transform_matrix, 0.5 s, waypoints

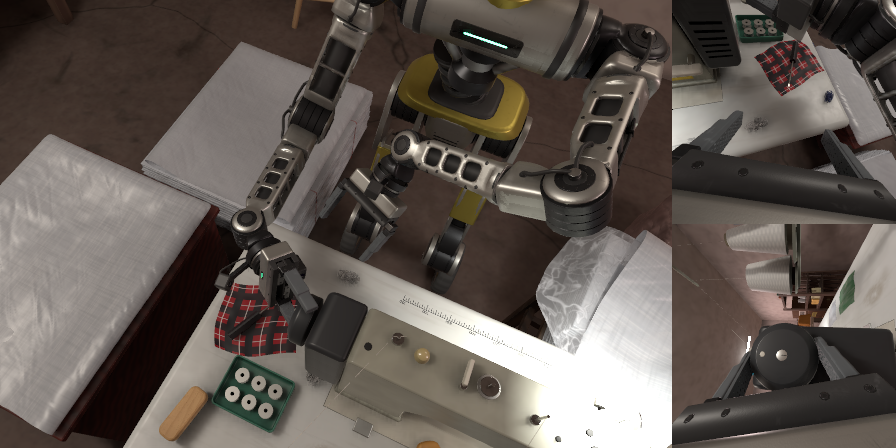R 603 -86 185, 56 81 16, 26 1 -97, 81. L 392 -103 101, 62 -29 -73, -43 -90 0, 110. Camera 802 13 926, -45 -15 -88, -41 91 5
right matrix: 0.788 0.259 0.559 0.603 -0.580 0.007 0.815 -0.086 0.207 -0.966 0.155 0.185; gripper: 0.081
left matrix: 0.658 -0.428 0.619 0.392 -0.312 -0.904 -0.293 -0.103 0.685 -0.001 -0.729 0.101; gripper: 0.110

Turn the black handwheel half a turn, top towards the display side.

right matrix: 0.788 0.260 0.559 0.601 -0.579 0.000 0.816 -0.086 0.212 -0.966 0.151 0.184; gripper: 0.110
left matrix: 0.662 -0.421 0.620 0.392 -0.307 -0.907 -0.288 -0.103 0.683 0.000 -0.730 0.102
